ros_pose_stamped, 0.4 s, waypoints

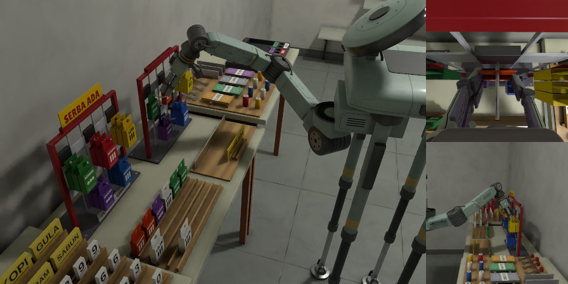R 838 -107 1015, 50 -6 -86, -12 -99 0, 51. Base. Camera 368 1159 1729, 18 -79 -59, -97 -23 0
pose: {position: {x: 0.8378, y: -0.1068, z: 1.0148}, orientation: {x: 0.964, y: -0.059, z: 0.260, w: 0.015}}
gripper: {position: 0.0506}
base: {forward: 0.0000, left: 0.0000, turn_left: 0.000}

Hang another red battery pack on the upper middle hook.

pose: {position: {x: 0.8379, y: -0.1068, z: 1.0138}, orientation: {x: 0.964, y: -0.058, z: 0.259, w: 0.015}}
gripper: {position: 0.0608}
